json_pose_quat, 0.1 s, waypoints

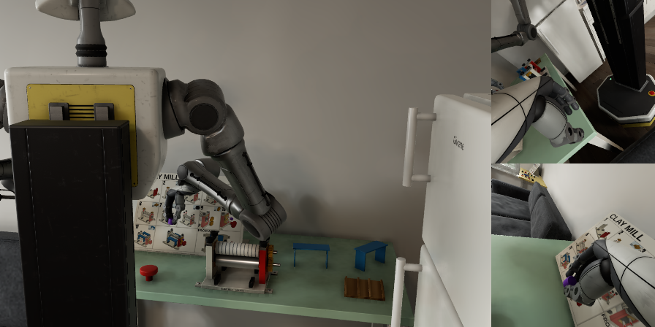R 583 -103 152, -7 19 -98, 77 63 7, 13, tips 16 36 134, 25 66 135, 6 65 135, -11 46 61. L 402 268 132, 0 0 -100, 34 94 -1, 36, tips 14 -25 134, 26 -77 136, 6 -77 135, -11 -43 71. Base. Camera -1052 -299 707, 98 -3 -21, -3 -100 1
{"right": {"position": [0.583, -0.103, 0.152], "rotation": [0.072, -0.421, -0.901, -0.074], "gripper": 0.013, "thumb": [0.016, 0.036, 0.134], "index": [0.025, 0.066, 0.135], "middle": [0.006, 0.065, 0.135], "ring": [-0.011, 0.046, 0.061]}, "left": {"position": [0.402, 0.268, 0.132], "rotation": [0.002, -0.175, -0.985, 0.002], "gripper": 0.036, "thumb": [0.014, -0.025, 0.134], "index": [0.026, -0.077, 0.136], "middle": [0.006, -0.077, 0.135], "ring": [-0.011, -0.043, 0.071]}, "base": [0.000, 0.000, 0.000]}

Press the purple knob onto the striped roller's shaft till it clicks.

{"right": {"position": [0.574, -0.120, 0.196], "rotation": [0.117, -0.449, -0.879, -0.110], "gripper": 0.001, "thumb": [0.017, 0.058, 0.126], "index": [0.023, 0.054, 0.131], "middle": [0.006, 0.055, 0.131], "ring": [-0.011, 0.045, 0.062]}, "left": {"rotation": [-0.004, -0.180, -0.984, -0.001], "gripper": 0.035, "thumb": [0.015, -0.025, 0.134], "ring": [-0.011, -0.044, 0.070]}}
